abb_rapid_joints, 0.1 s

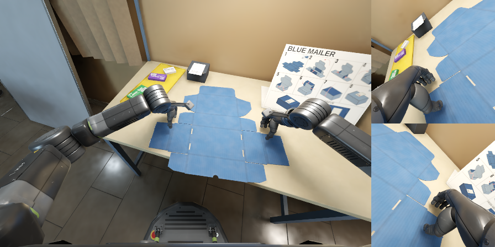R joints 33 66 -35 114 48 -73 47, 451 -352 823, -12 2 -99, 98 -14 -12, 55, tips 15 12 125, 21 82 125, 4 82 125, -12 83 122, -28 84 109. L joints 62 27 -67 100 38 -84 55, 510 62 822, -12 2 -99, -98 15 12, 55, tips 15 -12 124, 21 -82 125, 4 -82 125, -12 -83 122, -27 -85 109. Torso joints 255. Base. Head 0 49. Camera 106 -2 1335, 60 0 -80, 0 -100 0
T_ROB_R: MoveAbsJ [32.7,65.9,-35.2,114.3,47.5,-73.5,46.6], vmax, fine, tool0;
T_ROB_R: g_MoveTo 55.3;
T_ROB_R: Set_thumb [15.1,11.8,124.6];
T_ROB_R: Set_index [21.0,82.2,125.5];
T_ROB_R: Set_middle [4.1,82.0,125.4];
T_ROB_R: Set_ring [-12.4,83.1,121.7];
T_ROB_R: Set_little [-27.5,84.4,109.0];
T_ROB_L: MoveAbsJ [62.2,26.5,-67.1,100.1,38.1,-84.1,55.4], vmax, fine, tool0;
T_ROB_L: g_MoveTo 55.3;
T_ROB_L: Set_thumb [15.1,-11.8,124.4];
T_ROB_L: Set_index [20.9,-82.0,125.5];
T_ROB_L: Set_middle [4.1,-82.3,125.4];
T_ROB_L: Set_ring [-12.4,-83.3,121.6];
T_ROB_L: Set_little [-27.3,-84.8,109.2];
Set_torso [254.7];
Set_base [0.0,0.0,0.0];
Set_head [0.0,48.8];

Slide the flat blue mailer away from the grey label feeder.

T_ROB_R: MoveAbsJ [32.3,65.7,-35.4,114.1,47.2,-73.1,46.7], vmax, fine, tool0;
T_ROB_R: g_MoveTo 55.8;
T_ROB_R: Set_thumb [15.2,11.4,124.6];
T_ROB_R: Set_index [20.9,82.4,125.5];
T_ROB_R: Set_middle [4.1,81.6,125.4];
T_ROB_R: Set_ring [-12.5,82.9,121.7];
T_ROB_R: Set_little [-27.5,85.3,109.0];
T_ROB_L: MoveAbsJ [61.8,26.5,-67.3,99.9,37.8,-83.6,55.4], vmax, fine, tool0;
T_ROB_L: g_MoveTo 55.6;
T_ROB_L: Set_thumb [15.3,-11.5,124.4];
T_ROB_L: Set_index [20.9,-82.5,125.5];
T_ROB_L: Set_middle [4.1,-82.4,125.3];
T_ROB_L: Set_ring [-12.4,-83.1,121.6];
T_ROB_L: Set_little [-27.9,-84.9,109.3];
